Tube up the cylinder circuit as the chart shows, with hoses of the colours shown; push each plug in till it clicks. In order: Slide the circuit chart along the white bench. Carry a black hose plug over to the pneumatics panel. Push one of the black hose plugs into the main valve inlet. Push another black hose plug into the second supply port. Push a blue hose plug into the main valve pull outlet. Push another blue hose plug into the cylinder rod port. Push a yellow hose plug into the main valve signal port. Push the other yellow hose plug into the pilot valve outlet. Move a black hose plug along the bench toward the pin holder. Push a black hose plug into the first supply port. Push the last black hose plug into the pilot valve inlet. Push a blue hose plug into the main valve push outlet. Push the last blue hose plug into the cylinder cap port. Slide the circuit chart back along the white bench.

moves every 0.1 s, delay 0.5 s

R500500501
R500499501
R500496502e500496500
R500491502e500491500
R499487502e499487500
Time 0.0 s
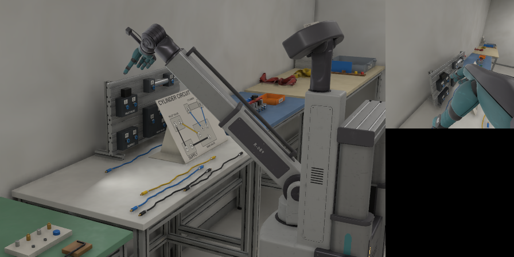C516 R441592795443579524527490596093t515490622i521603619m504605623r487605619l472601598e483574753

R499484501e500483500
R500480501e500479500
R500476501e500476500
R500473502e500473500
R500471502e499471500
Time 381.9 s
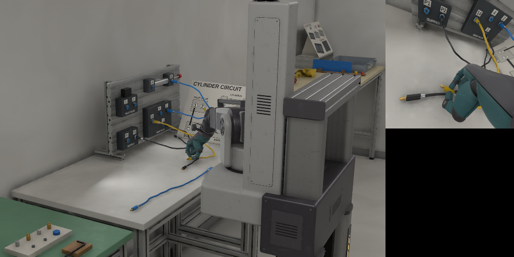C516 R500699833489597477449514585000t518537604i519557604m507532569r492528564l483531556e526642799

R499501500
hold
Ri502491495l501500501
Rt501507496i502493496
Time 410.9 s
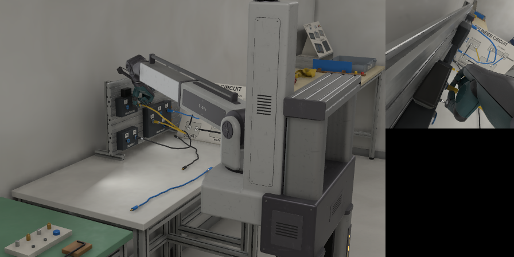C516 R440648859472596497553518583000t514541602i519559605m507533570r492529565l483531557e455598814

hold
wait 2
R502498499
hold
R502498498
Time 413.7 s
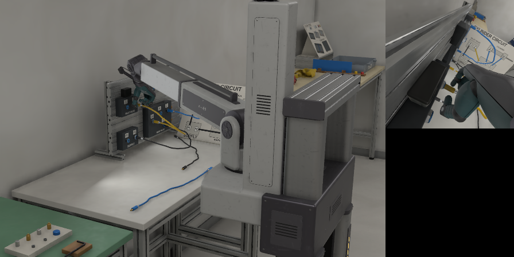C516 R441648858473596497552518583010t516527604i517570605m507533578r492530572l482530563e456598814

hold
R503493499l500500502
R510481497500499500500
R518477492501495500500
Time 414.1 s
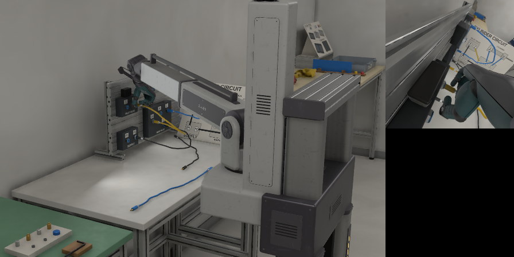C516 R441648858473596497552518583011t517527604i517569605m506536585r491531577l482532568e456598813

R523483484501490500500
R523492477502485500500
R519502473502483500500
R515507472502482499500
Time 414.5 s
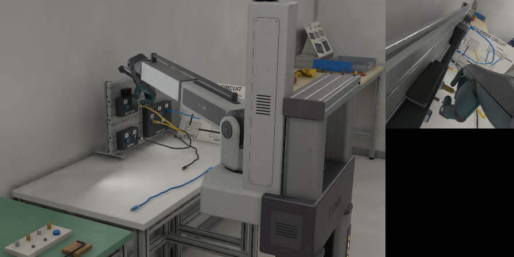C516 R442645858473596497552518583011t517527604i517569605m506536587r491532578l482532570e457597813

R513509474501483499500
R512508476501484500500
R511506478501485500500
R510505480501487500500
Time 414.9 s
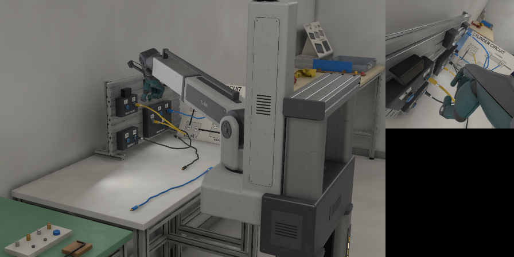C516 R452639850473596495537515592011t517527604i517569605m506536587r491532578l482532570e468591806

R509505482501488500500
R506503487501491500500
R502501494
hold
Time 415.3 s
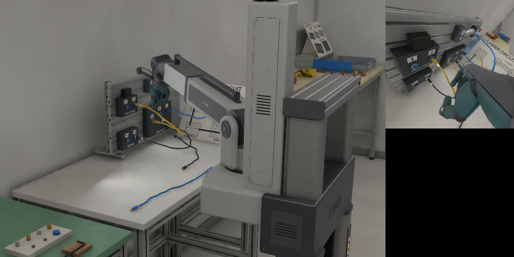C516 R458643839476597490512513598011t517527604i517569605m506536587r491532578l482532570e480595795

hold
hold
hold
B498498500
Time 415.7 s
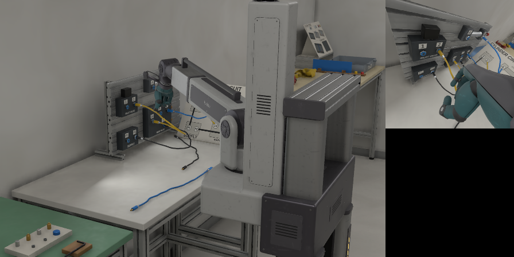C516 R462644831477597489497511599011t517527604i517569605m506536587r491532578l482532570e488597788

B494491500
B487481500
B481472500
B476465500
B473461500
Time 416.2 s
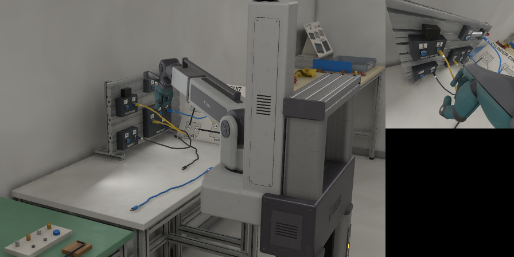C516 R462644832477597488497511599011t517527604i517569605m506536587r491532578l482532570e488597787

B472460500
B473461501
B476465501
B481472500
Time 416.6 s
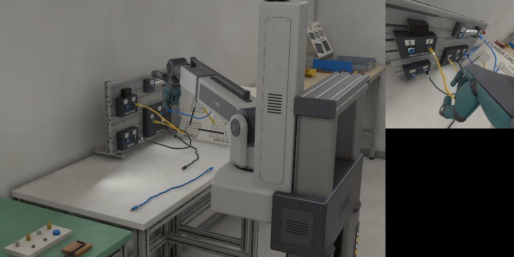C516 R472644837477597489497511599011t517527604i517569605m506536587r491532578l482532570e496597792

B486480500
B493489500
R498500499500500500500
hold
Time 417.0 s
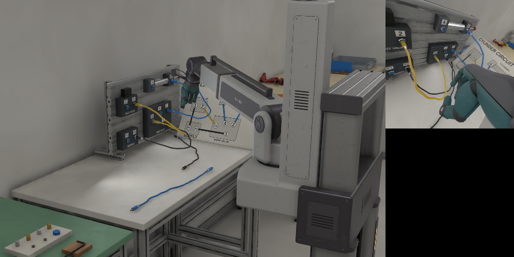C516 R491644847477597488497511599011t517527604i517569605m506536587r491532578l482532570e515597802

hold
hold
hold
hold
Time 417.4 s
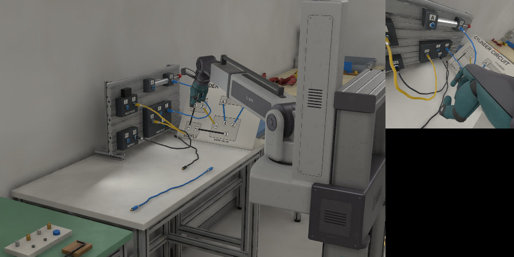C516 R498644851477597488497511599011t517527604i517569605m506536587r491532578l482532570e524597807

R499508495501495500500
R500516490501490500500
R500521486501486500500
R500525483501484501500
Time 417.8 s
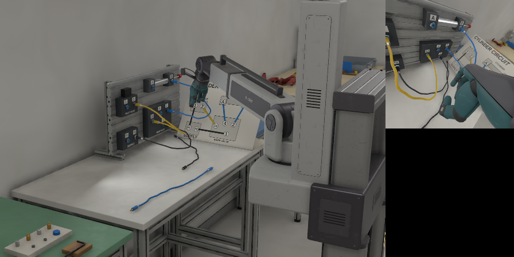C516 R498644851477597488497511599011t517527604i517569605m506536587r491532578l482532570e524597807

R501527482502483501500
R501527482502482501500
R501527481501482501500
R501528481501482501500
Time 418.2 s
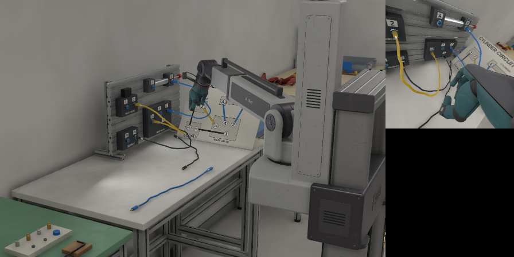C516 R498649848478597487487510599011t517527604i517569605m506536587r491532578l482532570e526600805

R500529482501482501500
R500529483501482502500
R500528484501483502500
R499528485500483501500
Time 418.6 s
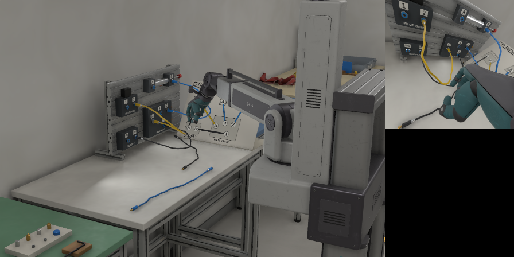C516 R499661840481597484461507592011t517527604i517569605m506536587r491532578l482532570e532610801

R499528486500483501500
R499527487500484501500
R499523488500486501500
R499520490500488501500
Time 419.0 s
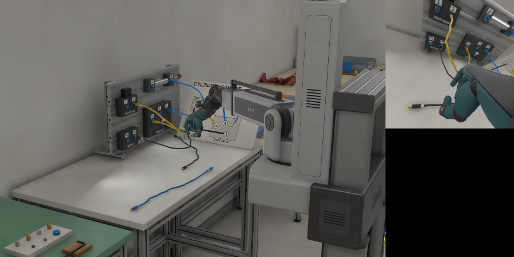C516 R499673831483597482437504578011t517527604i517569605m506536587r491532578l482532570e536622798

R499519491500489501500
R499516493500490501500
R499513494500492501500
R498510495500494500500
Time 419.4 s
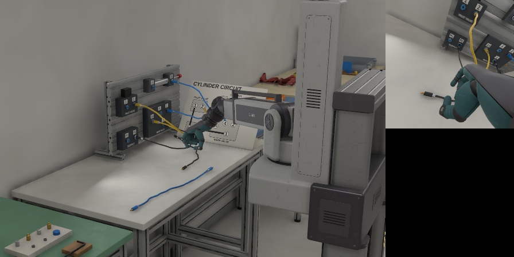C516 R499685825487597479420502560011t517527604i517569605m506536587r491532578l482532570e539632799

R499506497500497500500
hold
hold
hold
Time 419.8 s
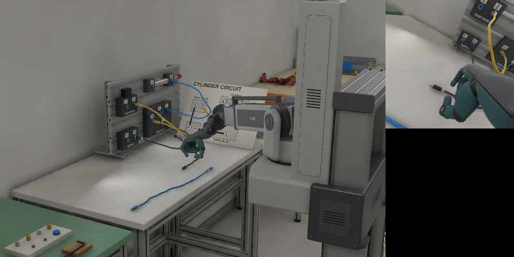C516 R499693821488597477411500546011t517527604i517569605m506536587r491532578l482532570e539639800

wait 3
R490507497500499500500
R482514494500498500500
R483516495500498500500
R488515497
R494514498
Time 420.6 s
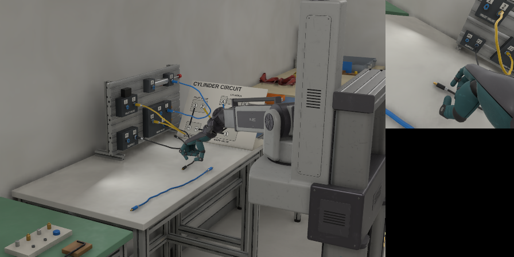C516 R499695820489597477409500542011t517527604i517569605m506536587r491532578l482532570e539642801

R498511500
R499506501
R500505500
hold
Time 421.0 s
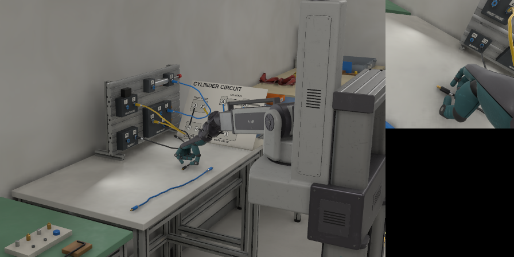C516 R493700818489597476408500540011t517527604i517569605m506536587r491532578l482532570e535646800

hold
Rt500503501i500498501
Rt500505501i500496501
hold
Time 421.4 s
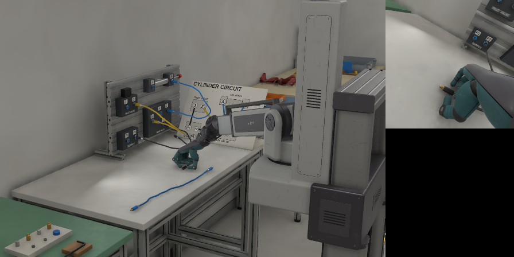C516 R492704818489597477408499540010t517527604i518568605m506536587r491532578l482532570e533649800

Ri500496500
Ri501496500
Ri501496500
Rt499502501i500496500
Rt499503501i500496500
Rt499503501i500496500
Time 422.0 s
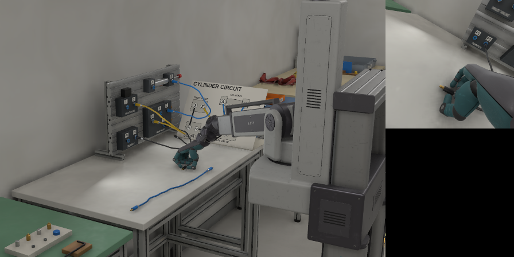C516 R492704818489597477408499540005t518530603i518565604m506536587r491532578l482532570e533649800

Rt500503501i501496499
Rt500501501i500499500
Rt500504499i501496498m500500498r500499498l500500499
Rt501508496i502491494m500498496r500499496l501499497
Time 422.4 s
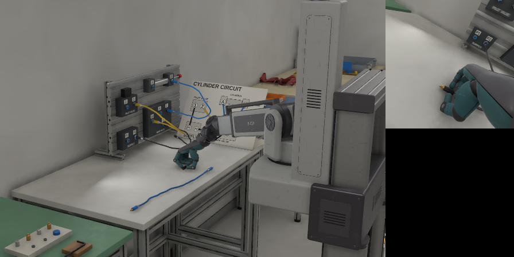C516 R492704818489597477408500540001t518532603i519560604m506536587r491532578l482532570e533649800

Rt501511495i503488492m500498496l502499496
Rm500498496r500499496l502500496
Rt500512494i502487492m500498496r500499496l502500496
Rm500499496r500499496l501499496
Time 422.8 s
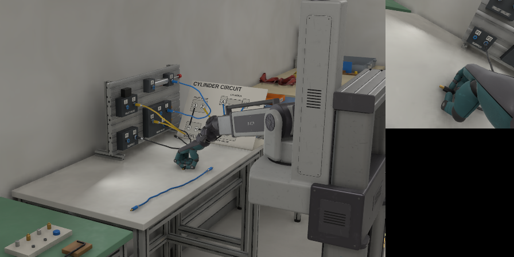C516 R492704818489597476408500540000t518535603i519558604m506536587r491532578l482532570e533649800

Rm500499496r500499496l501499496
Rm500499496r500499496l500499496
R498500498499500499500t501515491i503484489m501499496r500499496
R496494494t501516490i503483488m501499496r500499496l500500498
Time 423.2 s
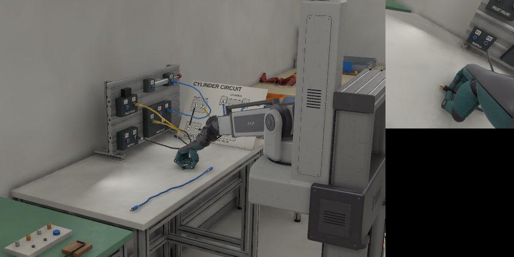C516 R492704818489597477408500540000t519537603i519557603m506534582r492531574l483531565e533649800

R493490487499500498500t501515490i503485489m500499496r500499496l501501498
R491490479498501496500t501510493i502489493m500499496r500500496
R488493472498502495500t500507495i501493496m500500496r500500496l500501498
R485495466497502494500t501509494i502491495
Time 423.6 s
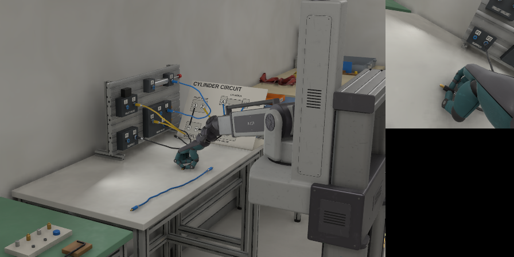C516 R492704817490597476408500540000t519537603i520557603m506533577r492529570l483530560e533649800

R483497462497502493500t501511493i503489493m500501498r500500497
R481498461496502493500t501513491i502486491
R481497461495502492500t502514489i501485489
R480497462495502491500t502516488i504484489l501500501
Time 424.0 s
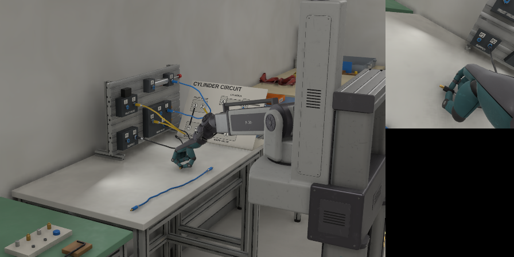C516 R489700810494596474409505541000t518537604i519557603m507531572r492529566l484531557e530646795

R479497461496502492500t503517487i504484488
R480498462496502492500t502517487
R480498462496502493500
R478499462496502495500
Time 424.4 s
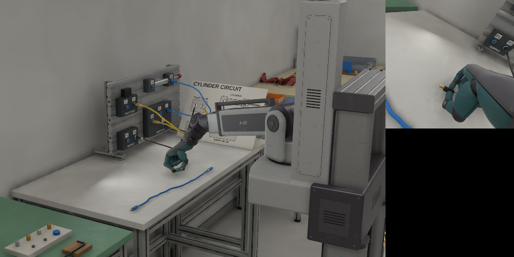C516 R482699793503595469412517544000t518537604i519557603m507532570r492529564l483531556e522642781

R477499462497503496500
R478499463497503497500
R477499463498503499500
R476500464499504500500
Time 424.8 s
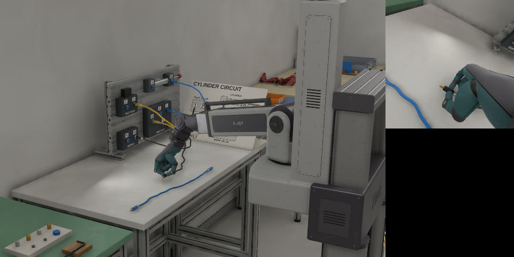C516 R474697776514592464416531545000t518537604i519556603m507532570r492529564l483531556e510638769

R476500465500504501500
R475501465501504502500
R474502465501504503500
R474502465501504504500
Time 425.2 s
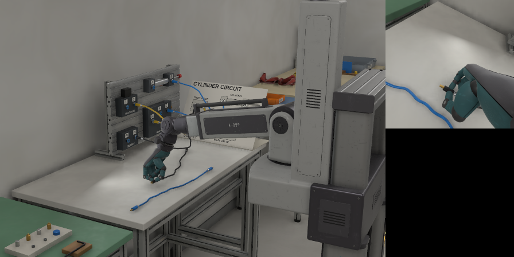C516 R464697758518590459420537547000t518538604i519556603m507532570r492529564l483531556e500637756

R474502467502504505500
R475503469503504505500
R476503471503504505500
R478502474504503506500t502517486i503484489
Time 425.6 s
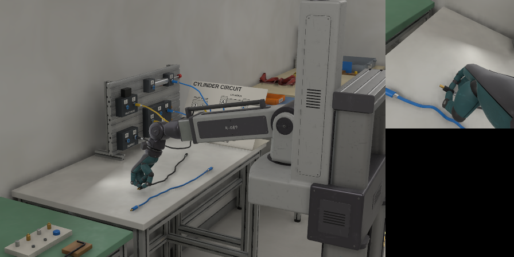C516 R453697742514590460423536553000t518538604i519556603m507532570r492529564l483531556e492637741

R480503477504503506500t502515487i503486491
R483503480504503506500t502514489i503487493
R486506485504502506500t501512490i502489493
R490510490503501504500t500507493i501493496r500500498
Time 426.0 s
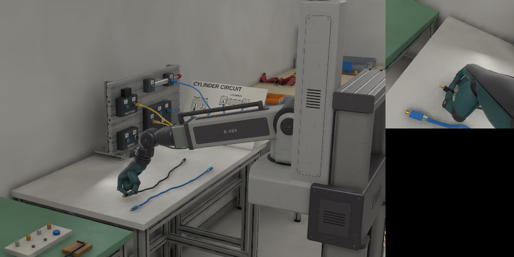C516 R442698728506593463424528559000t518538604i519556603m507532570r492529564l483531556e486639727

R494509494501501502500
hold
R500501501500500501500
hold
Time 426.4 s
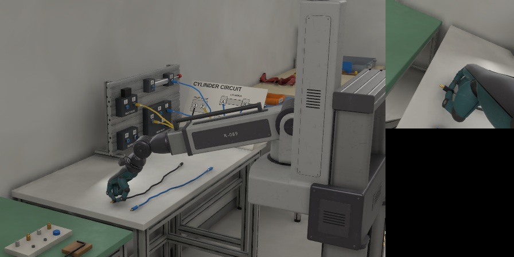C516 R433700718497595469425518564000t518538604i519557604m507532570r492529564l483531556e482641715

hold
R500500501
Rt500504498i501495498r500500499
Rt500501500i500501500r500500501l501500500
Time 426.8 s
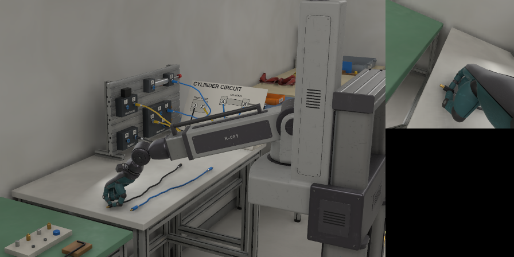C516 R431703715493596471425514565000t518538603i519558604m507532570r492529564l483531556e481645711

Rt500499500r499500500l500500499
Rr500500499l499500500
Rt500499500i500501500r500500499l500500501
Rt500498500l500500501
Rt500494501i499505501m500500501r500500501
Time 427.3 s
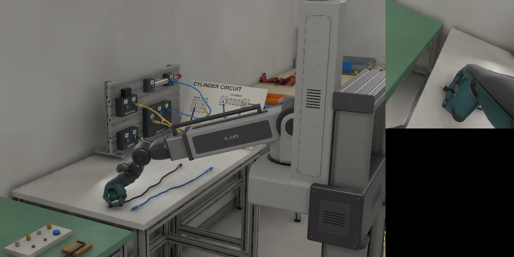C516 R431703716493596471425514565000t518537603i519558605m507532570r492529564l483531556e481645711

Rt500491500i499508500m500501508r499501506l500499505
Rt500493501i499507500m499501511l500500509
Rt499496500m499502511r499503507l500501511
Rm500501505r500502507
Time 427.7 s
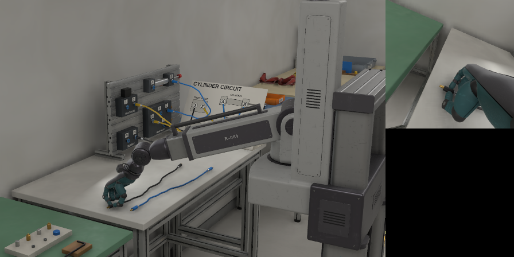C516 R431703716493596471425514565000t518536604i519560605m507532570r492528564l483531556e481645711

Ri500501500m500501503r500501506
Rm500501503r500500504
Rl500501502
Rm500501503l500501502
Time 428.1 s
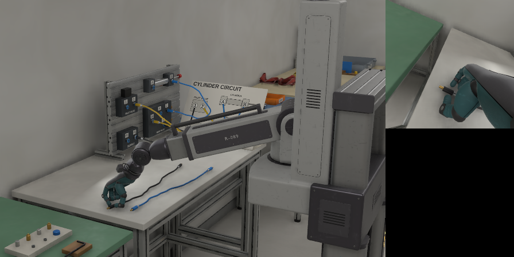C516 R431703716493596471425514565007t518528604i518568605m507533578r492529570l483531562e481645711

Rm500501503l500501503
Rm500501502l500500502
Rm500501502
Rm500501501
R500501502i499500501
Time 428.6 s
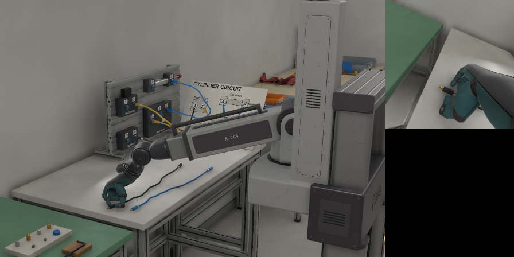C516 R431703716493596471425514565009t517527604i518569605m506535584r492531578l482532569e481645711

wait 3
R501487504500502499500
R502474508500505499500
R504474514500510500500
R506481520501514500500i500500499
R507486524501517500500
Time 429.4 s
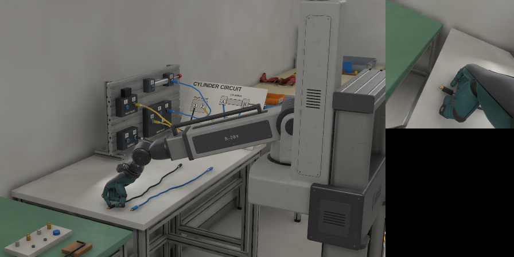C516 R431703716493596471425514565010t517527604i517568605m507536587r492531578l482532570e481645711

R508489525501518500500
R509491525501518500500
R510494525501518500500
R510496525501519500500
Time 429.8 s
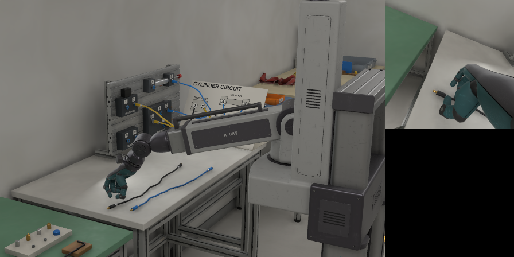C516 R432695719491596472431514571010t517527604i517569606m507536587r492531578l482532570e482638711

R510498525501519500500
R511499524501518499500
R511500524501518499500
R511501524501519500500
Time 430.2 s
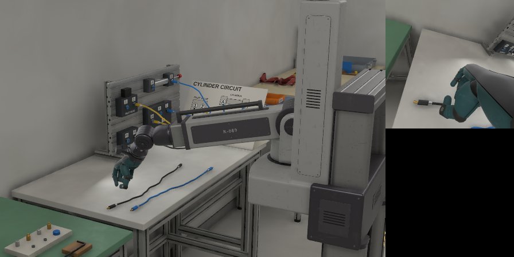C516 R435689729484596477452513587010t517527604i517569605m507536587r492531578l482532570e484634714

R511502524501518500500
R512502524501518500500
R512502524501518499500
R512502524501519499500
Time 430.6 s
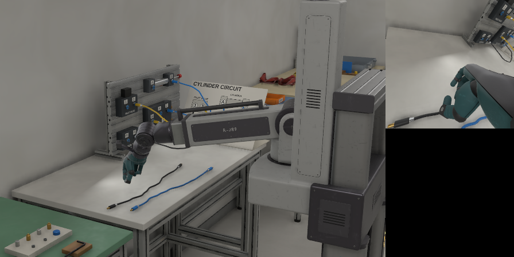C516 R440688740478596483477512597010t517527604i517569605m507536587r492531578l482532570e484633717

R512502524502519499500
R512502523502518499500
R511501524501518500500
R511501524501518500500
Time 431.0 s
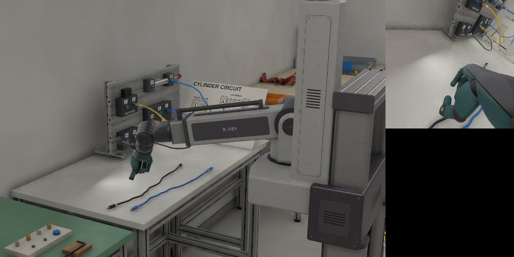C516 R445688751474596491505511599010t517527604i517569605m507536587r492531578l482532570e484633721

R512501523501518499500
R512500524501518499500
R511499524501518499500
R512499524501518499500
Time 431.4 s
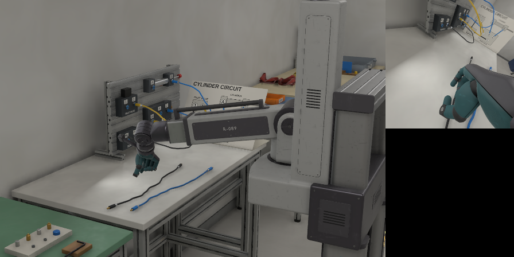C516 R451689761474597500533509594010t517527604i517569605m507536587r492531578l482532570e481634726

R511500523501518499500
R511499524501519498500
R511499524501519498500
R511499524501518499500
